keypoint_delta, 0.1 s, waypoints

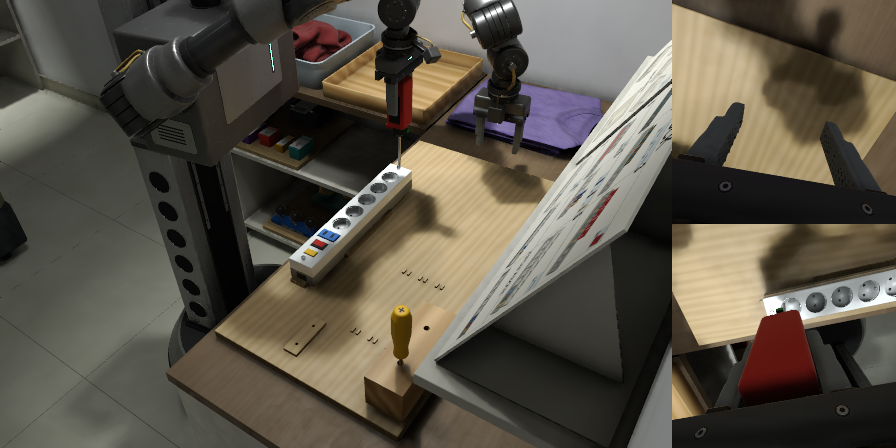R 89 643 1155, 0 100 0, -57 -1 -82, 42. L 313 784 1201, 0 100 0, 86 0 -52, 72. Base. Camera 1659, -4 64 77, 100 7 0

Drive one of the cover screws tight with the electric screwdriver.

R499514531495500493507501509 L499500499501500501501499501 B500500500
